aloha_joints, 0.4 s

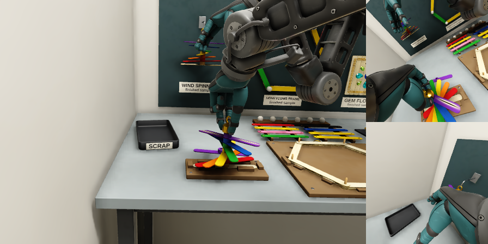R joints 11 -8 -19 136 -31 -110 53, 466 -158 268, 29 26 -92, 67 -74 0, 96, tips 15 -12 123, 21 106 124, 4 106 125, -13 107 122. L joints 82 47 -106 109 92 -37 -23, 453 76 112, -1 1 -100, -20 98 1, 17, tips 15 -31 124, 24 -63 125, 6 -63 125, -10 -42 56. Torso joints 391. Camera 570 639 300, -3 -95 -31, -100 2 3
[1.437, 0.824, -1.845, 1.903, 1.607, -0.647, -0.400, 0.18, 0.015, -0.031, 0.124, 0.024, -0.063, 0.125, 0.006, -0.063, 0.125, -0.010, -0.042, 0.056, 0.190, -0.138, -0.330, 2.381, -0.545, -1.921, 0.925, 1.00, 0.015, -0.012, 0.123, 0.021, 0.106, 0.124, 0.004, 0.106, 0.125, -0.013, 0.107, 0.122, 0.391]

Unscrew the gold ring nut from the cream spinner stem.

[1.231, 0.874, -1.657, 2.083, 0.857, -0.823, 0.606, 0.03, 0.017, -0.044, 0.120, 0.023, -0.057, 0.123, 0.006, -0.057, 0.122, -0.010, -0.042, 0.056, 0.189, -0.137, -0.331, 2.381, -0.546, -1.920, 0.926, 1.00, 0.015, -0.012, 0.123, 0.021, 0.106, 0.124, 0.004, 0.106, 0.125, -0.013, 0.107, 0.122, 0.391]
